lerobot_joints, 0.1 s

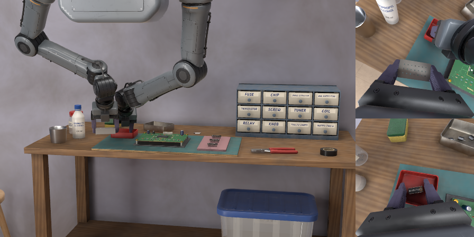R joints 17 -1 -69 66 19 -45 -147, 451 119 795, 59 23 -78, 36 -93 0, 47. L joints 42 34 -107 111 -43 -83 -18, 292 146 835, 50 17 -85, 32 -95 0, 75. Torso joints 560. Base. Camera -1628 -505 1260, 97 18 -19, 19 -98 0
{"right_j1.pos": 16.8, "right_j2.pos": -0.7, "right_j3.pos": -68.8, "right_j4.pos": 65.8, "right_j5.pos": 19.3, "right_j6.pos": -44.7, "right_j7.pos": -146.7, "right_grip.pos": 50, "left_j1.pos": 42.4, "left_j2.pos": 34.0, "left_j3.pos": -106.8, "left_j4.pos": 111.1, "left_j5.pos": -42.6, "left_j6.pos": -83.3, "left_j7.pos": -18.4, "left_grip.pos": 80, "t1.pos": 560.2, "forward.pos": 0.0, "left.pos": 0.0, "turn_left.pos": 0.0}

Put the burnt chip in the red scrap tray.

{"right_j1.pos": 16.8, "right_j2.pos": -0.7, "right_j3.pos": -68.8, "right_j4.pos": 65.8, "right_j5.pos": 19.3, "right_j6.pos": -44.7, "right_j7.pos": -146.7, "right_grip.pos": 55, "left_j1.pos": 42.4, "left_j2.pos": 34.0, "left_j3.pos": -106.7, "left_j4.pos": 111.1, "left_j5.pos": -42.6, "left_j6.pos": -83.3, "left_j7.pos": -18.4, "left_grip.pos": 69, "t1.pos": 560.2, "forward.pos": 0.0, "left.pos": -0.2, "turn_left.pos": 0.0}
